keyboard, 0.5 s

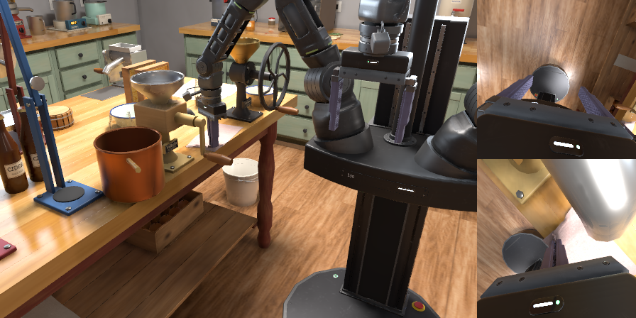R -85 549 1221, 3 100 -4, -55 5 84, 3. L 238 281 689, 0 100 0, -86 0 51, 110. Camera 1427, 0 45 89, 100 0 0

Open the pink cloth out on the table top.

R> d1 r19 w11 i2 q6 j1 z3
